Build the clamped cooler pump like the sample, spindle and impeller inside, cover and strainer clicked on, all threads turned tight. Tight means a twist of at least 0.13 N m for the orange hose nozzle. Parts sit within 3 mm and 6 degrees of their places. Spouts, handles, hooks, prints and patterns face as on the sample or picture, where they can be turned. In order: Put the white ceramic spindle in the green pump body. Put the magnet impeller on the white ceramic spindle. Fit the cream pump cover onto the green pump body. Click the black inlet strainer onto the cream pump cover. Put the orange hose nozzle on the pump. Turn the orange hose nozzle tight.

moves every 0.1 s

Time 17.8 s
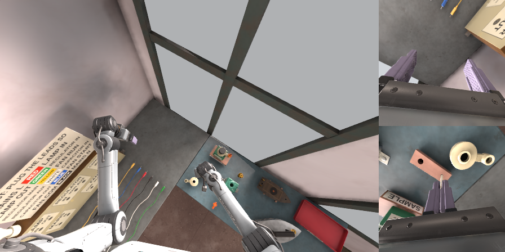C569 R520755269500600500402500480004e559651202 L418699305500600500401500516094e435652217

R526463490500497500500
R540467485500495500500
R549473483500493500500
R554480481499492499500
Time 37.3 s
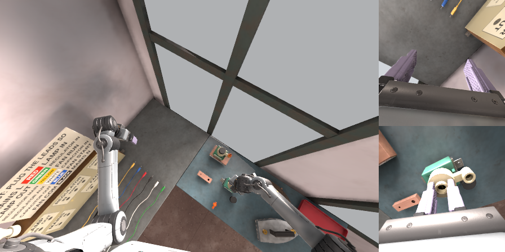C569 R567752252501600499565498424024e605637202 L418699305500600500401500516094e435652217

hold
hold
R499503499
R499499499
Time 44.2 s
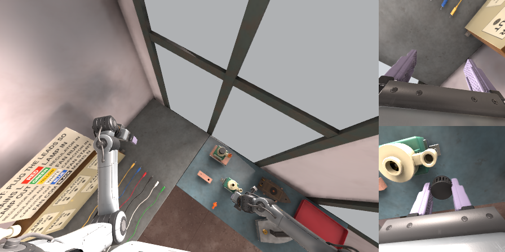C569 R570754232500600500580500440038e611632194 L418699305500600500401500516094e435652217

R497452520499506500500
R494468536499507500500
R492487546500507500500
R493503538500506500500
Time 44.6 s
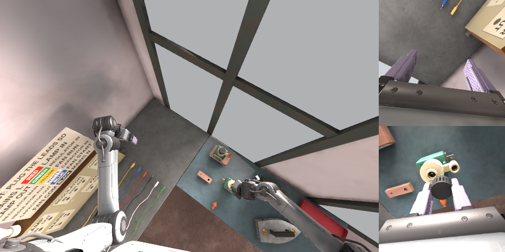C569 R567743248500600500574500433038e613631198 L418699306500600500401500516094e435652217

R496511523500504500500
R498509510500502500500
hold
hold
hold
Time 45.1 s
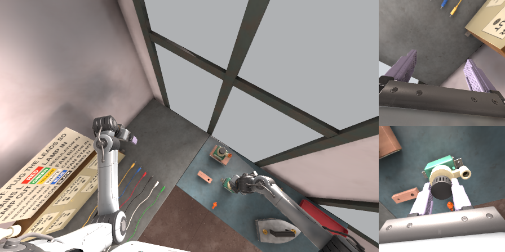C569 R566746252500600500572500431038e609634202 L418699305500600500401500516094e435652217

R500504500
R500509501
R500510501
R500510500
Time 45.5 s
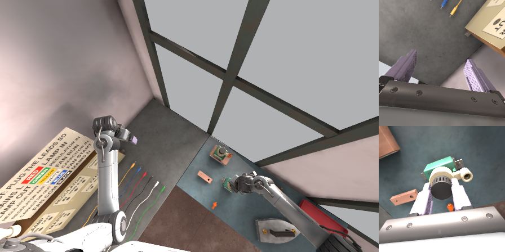C569 R567749252500600500572500431038e608635203 L418699305500600500401500516094e435652217

R500511499
R499510499
R500511499
hold
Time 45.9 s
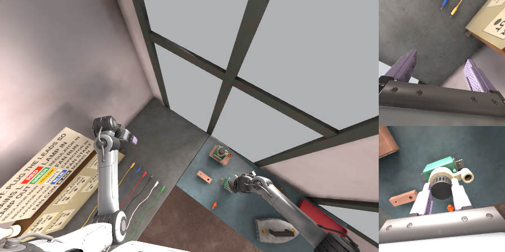C569 R566750252500600500572500431038e607636203 L418700305500600500401500516094e435652217

hold
hold
R500505499
R501499500
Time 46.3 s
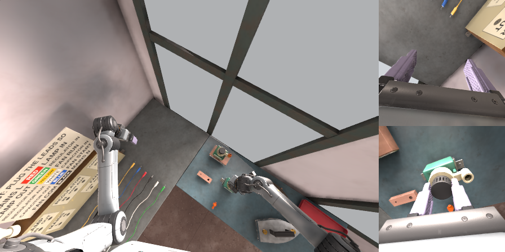C569 R566750252500600500572500431038e607635203 L418700305500600500401500516094e435652217

R501498500
hold
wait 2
R501500500
hold
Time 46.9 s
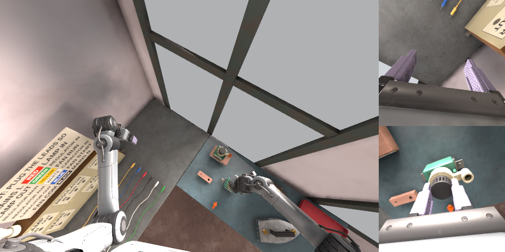C569 R566750252500600500572500431038e607635203 L418699305500600500401500516094e435652217

hold
hold
R501500500500500500514
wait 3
R499500500
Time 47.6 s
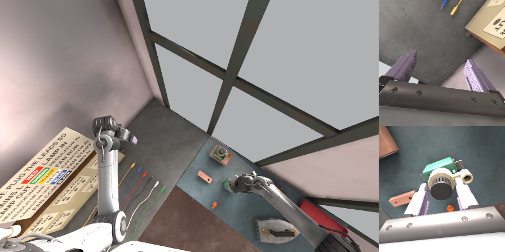C569 R567750252500600500572500431052e607635203 L418699305500600500401500516094e435652217

hold
hold
hold
R499489499
R497479496501500499489
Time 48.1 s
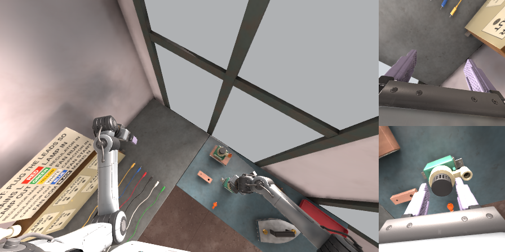C569 R566747252500600500572500431052e608635203 L418699305500600500401500516094e435652217

R488480486505499495500
R476486475509497492500
R472495471510496491500
R475503474511497490500
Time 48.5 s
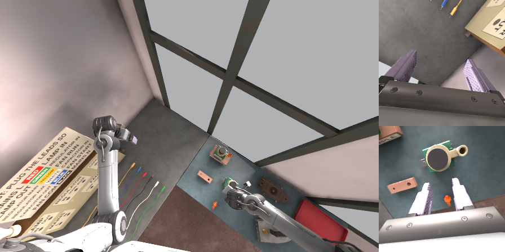C569 R557742241512598513575500434041e611633197 L418699305500600500401500516094e435652217

R477510476512497490500
R480517477512497490500
R484523480513497489500
R484528481514497489500
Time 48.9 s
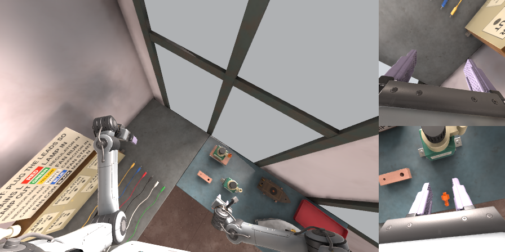C569 R548751231526591532578499438041e601639206 L418699305500600500401500516094e435652217

R483533480515497488500
R484531483514498489500e432526500
R486523489512499492500
R493514494507499495500
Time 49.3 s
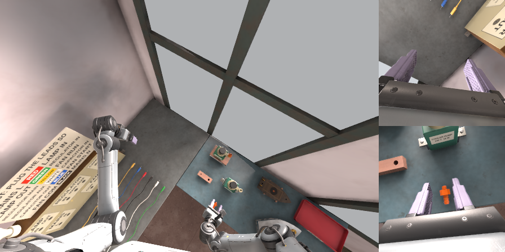C569 R542762225537578550580500440041e574649207 L418699305500600500401500516094e435652217

R498506496502500498500
hold
hold
hold
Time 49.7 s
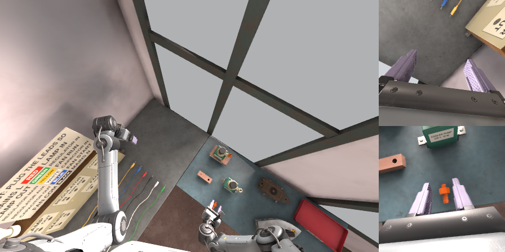C569 R542763225538578550580500440041e570650205 L418699305500600500401500516094e435652217

R501510500
R502519500500499500500
R500520498
R500515499
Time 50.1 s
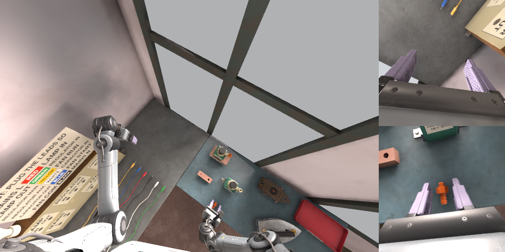C569 R542770225537578551580500441041e565651201 L418699305500600500401500516094e435652217

R500508500
hold
hold
R500500500500500500476
hold
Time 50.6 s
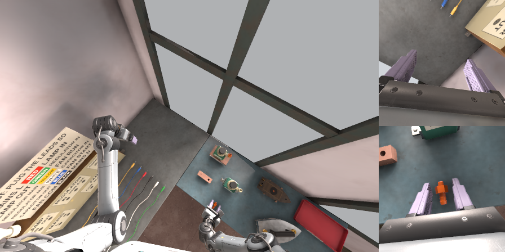C569 R542772224537578551581500441041e562651200 L418699305500600500401500516094e435652217

hold
hold
hold
hold
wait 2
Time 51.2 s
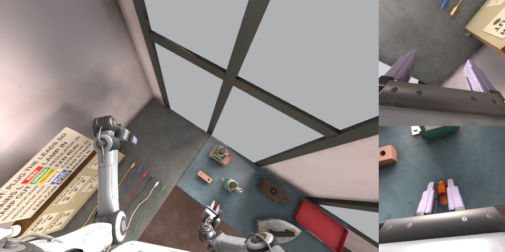C569 R542772224537578551581500441023e562651200 L418699305500600500401500516094e435652217

R499489501
R500479501499501501500
R505474501494505504500e543493511
R507471501489509509500e555488503
